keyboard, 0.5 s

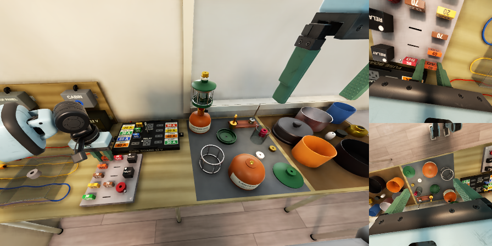R 210 96 174, 0 100 0, -100 0 -8, 110. L -307 425 259, 1 100 0, -100 1 -8, 28. Base. Camera 459, 0 68 73, 100 0 0

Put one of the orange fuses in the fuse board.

L> d2 r26 w2 x28
